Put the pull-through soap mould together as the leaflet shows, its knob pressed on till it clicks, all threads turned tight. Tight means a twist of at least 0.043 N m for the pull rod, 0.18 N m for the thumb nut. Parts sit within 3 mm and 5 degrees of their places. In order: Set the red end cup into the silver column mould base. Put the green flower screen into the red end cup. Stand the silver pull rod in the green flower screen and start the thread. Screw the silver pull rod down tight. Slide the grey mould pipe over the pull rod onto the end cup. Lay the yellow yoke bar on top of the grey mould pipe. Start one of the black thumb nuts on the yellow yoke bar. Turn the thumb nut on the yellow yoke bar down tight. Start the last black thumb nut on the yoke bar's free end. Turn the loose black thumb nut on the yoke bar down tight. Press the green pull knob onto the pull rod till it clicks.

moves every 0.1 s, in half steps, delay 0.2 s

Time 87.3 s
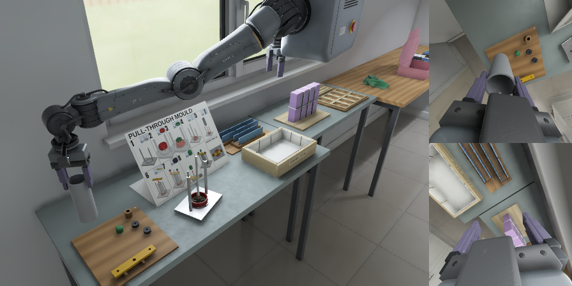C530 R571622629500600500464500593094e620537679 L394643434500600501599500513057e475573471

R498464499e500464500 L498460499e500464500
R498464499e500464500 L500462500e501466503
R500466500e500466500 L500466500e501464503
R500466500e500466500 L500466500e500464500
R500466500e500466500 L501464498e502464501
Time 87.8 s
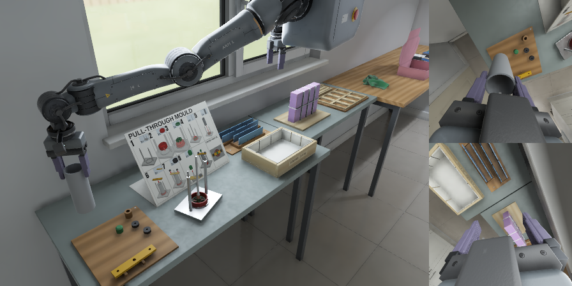C530 R571613629500600500464500593094e620529679 L395634434500600501599499513057e475565471

R500462500e500462500 L500460500e502464501
R500462500e500462500 L500462500e500462500
R500462500e500462500 L500462500e500462500
R500462500e500462500 L500462500e500462500
R499464502e500462500 L500462500e500462500
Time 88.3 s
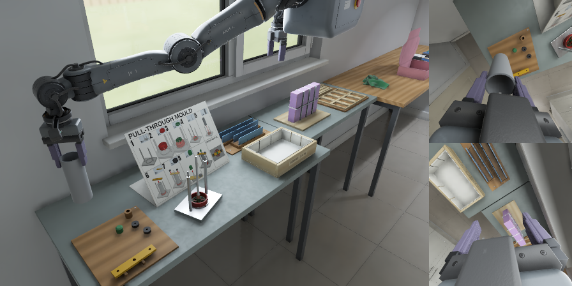C530 R571603629500600500464500593094e620519679 L395624434501600501599499513057e475555471

R500464500e500462500 L500462500e500462500
R500464500e500464500 L498462499e500462500
R500464500e500464500 L498464499e500464500
R500466500e500466500 L500466500e502466501
R500468500e500466500 L500468500e502464501
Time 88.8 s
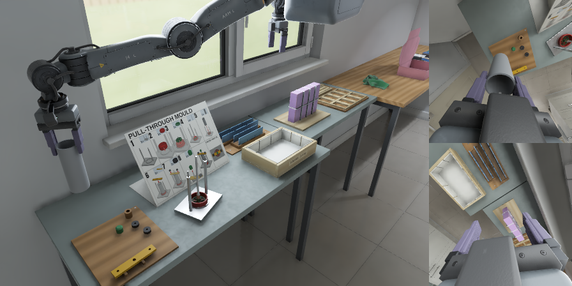C530 R571593629500600500464500593094e620509679 L395614434500600501599499513057e475545471

R500472500e498470499 L500472500e499460502
R500480500e498476499 L500480500e497464501
R498490499 L500488500e500480500
L500496500e502494501
hold
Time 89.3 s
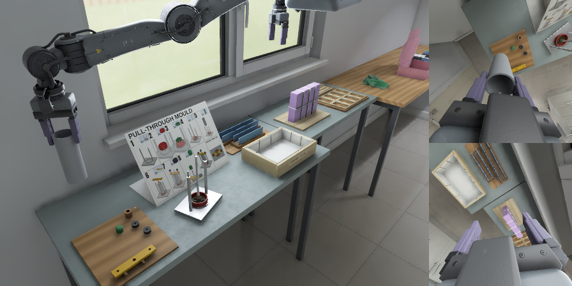C530 R571585629500600500464500593094e620501679 L395606434500600501599499513057e475535471

hold
hold
L509498501499500502500
L524500503497502501500
L556510508498504499500
L580512511500508500500
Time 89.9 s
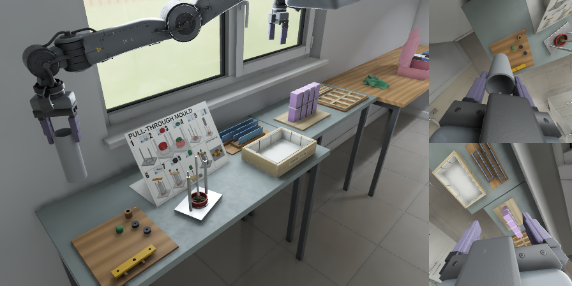C530 R571585629500600500464500593094e620500679 L395605434500600500599500513057e476537472

L603516519500510500500
L614514528501510498500
L616512540501510498500
L611510549501508498500e610564508
L607508558501506498500e609550506
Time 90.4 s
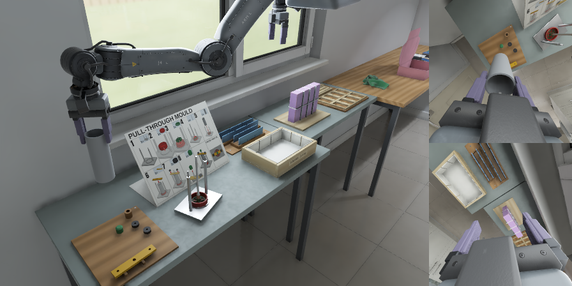C530 R571585629500600500464500593094e620500679 L421609440499600500600501505057e505568477

L604506563e609540506
L602504567
L600504570
L599502572
L597502571
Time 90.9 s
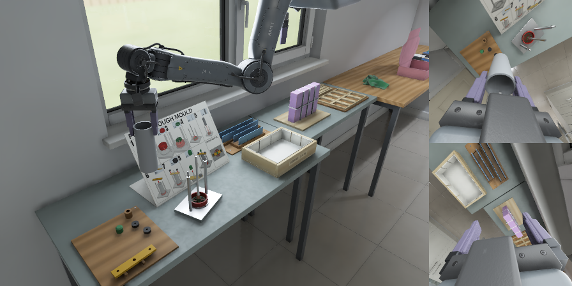C530 R571585629500600500464500593094e620500679 L447610454499600499600501501057e530577478

L593504566e601498503
L586506562
L568514551
L545522537
R500500500 L524538519
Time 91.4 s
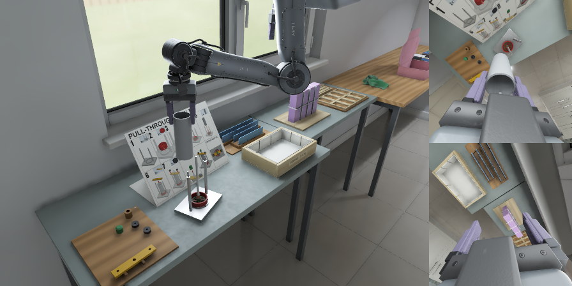C530 R571585629500600500464500593094e620500679 L473611472499600500600501501057e558578480

L509552505
L499554502
L498546499
L500530500
L500514500
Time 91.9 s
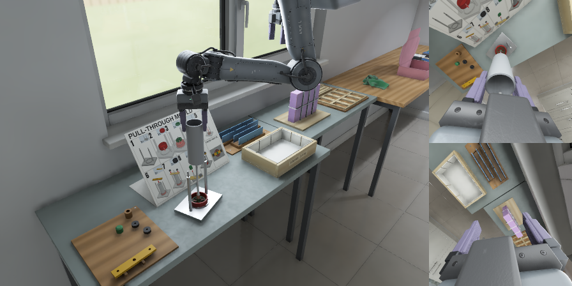C530 R571585629500600500464500593094e620500679 L480624477500600500600500501057e566578489

L498506499
hold
L500498500
hold
hold
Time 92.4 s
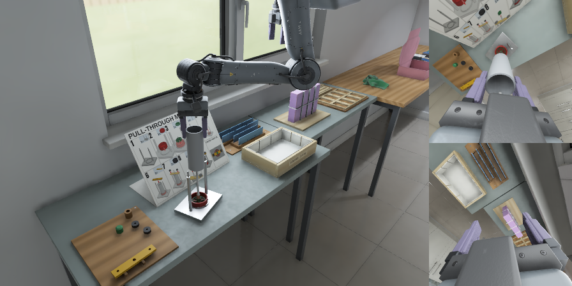C530 R571585629500600500464500593094e620500679 L480627477500600500600500501057e566578490

hold
R500502500 L500502500
R500512500e500512500 L500512500e500512493
R500526500e500528500 L500526500e500526493
R500540500e500540500 L500538500e499538497
R500548500e500546500 L500548500e500542504
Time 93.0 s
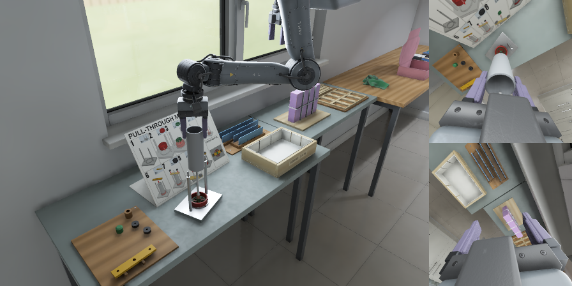C530 R571586629500600500464500593094e620501679 L480628477500600500600500501057e566579490

R500552500e500548500 L500550500e500542507
R500546500e500544500 L500544500e501540503
R500538500e500540500 L500538500e501540498
R500536500e500538500 L500538500e501540498
R500540500e500540500 L500540500e500540500
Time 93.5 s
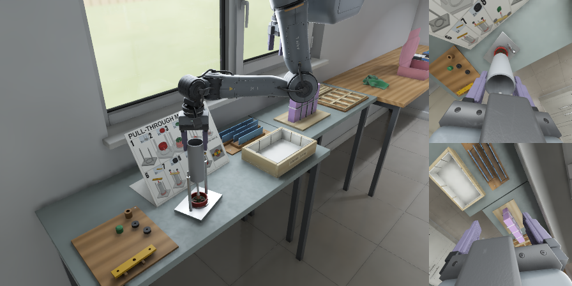C530 R571599629500600500464500593094e620513679 L480640477500600500600500501057e566590491

R500538500e500538500 L500538500e501540498
R500538500e500540500 L498538499e499540497
R500540500e500540500 L498538499e501540498
R500536500e500538500 L500534500e500540496
R500524500e500530500 L500524500e502538489
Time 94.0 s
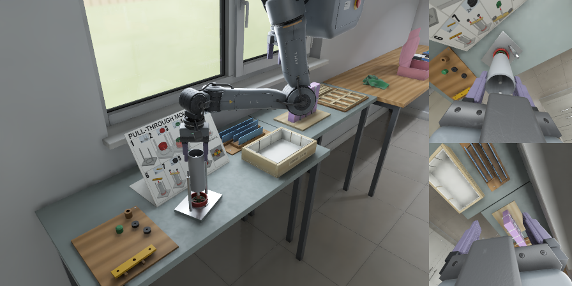C530 R571609629500600500464500593094e620524679 L480651477500600500600500501057e566601490

R500512500 L500510500
hold
L500500500
hold
hold
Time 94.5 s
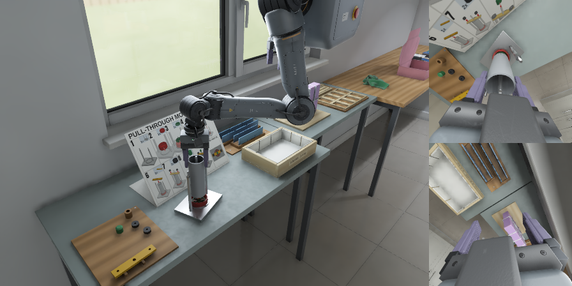C530 R571615629500600500464500593094e620530679 L480657477500600500600500501057e566608489

L500510500
L501522503
R500500500 L501524503
L500522500
L501518498
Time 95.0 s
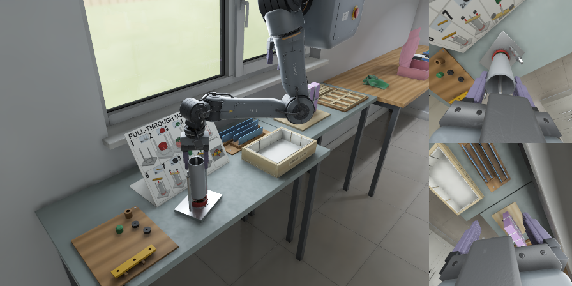C530 R571615629500600500464500593094e620530679 L480659477500600500600500501057e566608491

L500516500
L499514502
L500514500
L501514498
L500510500
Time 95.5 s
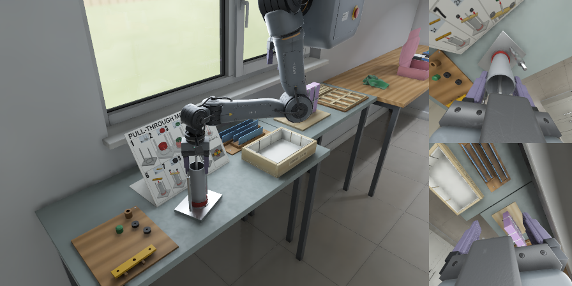C530 R571615629500600500464500593094e620530679 L480664477500600500600500501057e566609495

L499506502
L498504499
L500504500
hold
hold
